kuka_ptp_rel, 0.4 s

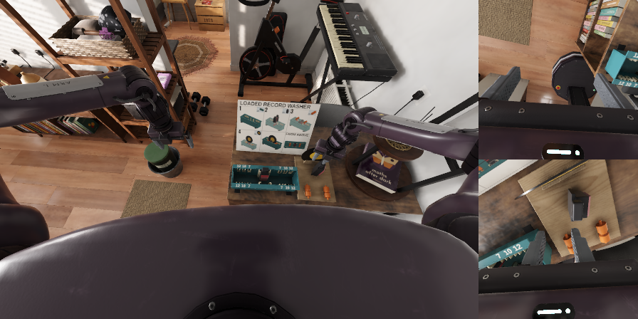R joints 73 63 -107 83 -56 -4 -42, 447 -405 922, 0 0 -100, -46 -89 0, 37. L joints 96 47 -113 100 -71 1 142, 476 235 1052, 0 0 -100, 0 -100 0, 110. Torso joints 916. Base. Camera 120 -4 1607, 45 -2 -89, -5 -100 0

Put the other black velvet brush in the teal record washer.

R: PTP_REL {A1 -1.86, A2 0.08, A3 -0.21, A4 -6.33, A5 2.27, A6 3.09, A7 -3.77}
